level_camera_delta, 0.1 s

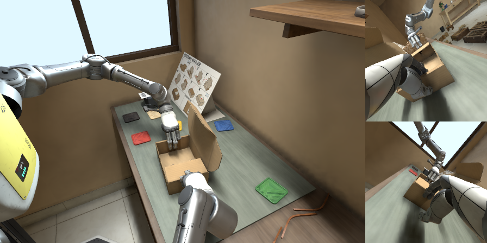R -15 621 457, -12 90 42, -26 -44 86, 46, tips 14 21 134, 26 81 135, 7 85 136, -11 44 72. L -89 637 725, 7 97 -24, -34 25 91, 22, tips 15 -32 134, 26 -70 135, 7 -70 135, -11 -43 71. Base. Camera 690, -3 58 82, 100 6 0

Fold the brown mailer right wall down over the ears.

R501502501499500500498t500500499i499500500m500495499r500500499 L499513498499501504501t500500500i500500500m500500500r501499507 B500500500
